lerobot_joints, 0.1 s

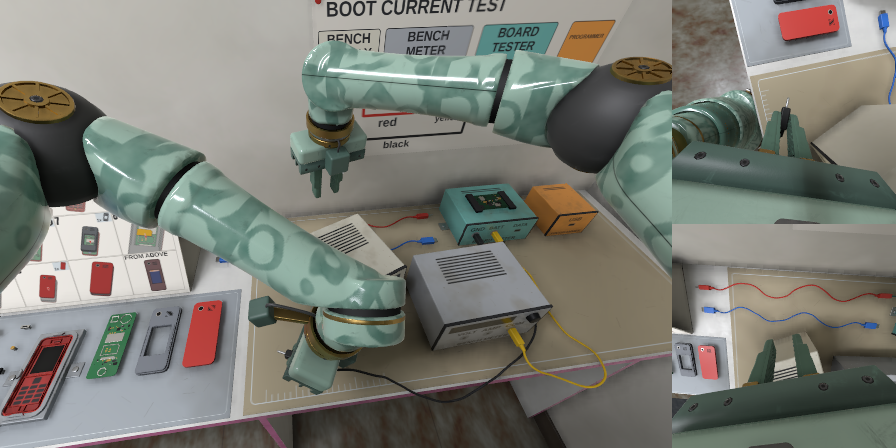R joints 103 10 -99 69 120 -92 67, 582 -27 1023, 16 6 -99, 33 -94 0, 25. L joints 105 -4 -117 112 -124 104 -30, 322 33 923, 15 38 -91, 92 -38 -1, 11. Torso joints 341. Base. Head -5 46. Camera 145 -7 1379, 69 -6 -72, -9 -100 0
{"right_j1.pos": 103.1, "right_j2.pos": 10.1, "right_j3.pos": -99.2, "right_j4.pos": 69.3, "right_j5.pos": 119.9, "right_j6.pos": -92.0, "right_j7.pos": 67.3, "right_grip.pos": 22, "left_j1.pos": 104.6, "left_j2.pos": -3.9, "left_j3.pos": -116.7, "left_j4.pos": 112.3, "left_j5.pos": -124.3, "left_j6.pos": 104.1, "left_j7.pos": -30.5, "left_grip.pos": 10, "t1.pos": 341.1, "forward.pos": 0.0, "left.pos": 0.0, "turn_left.pos": 0.0, "pan.pos": -5.1, "tilt.pos": 45.9}

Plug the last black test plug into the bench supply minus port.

{"right_j1.pos": 103.1, "right_j2.pos": 10.2, "right_j3.pos": -99.1, "right_j4.pos": 69.3, "right_j5.pos": 119.9, "right_j6.pos": -92.0, "right_j7.pos": 67.3, "right_grip.pos": 22, "left_j1.pos": 106.8, "left_j2.pos": -8.3, "left_j3.pos": -115.8, "left_j4.pos": 110.6, "left_j5.pos": -123.7, "left_j6.pos": 103.1, "left_j7.pos": -36.7, "left_grip.pos": 0, "t1.pos": 341.1, "forward.pos": 0.0, "left.pos": 0.1, "turn_left.pos": 0.0, "pan.pos": -5.2, "tilt.pos": 46.0}
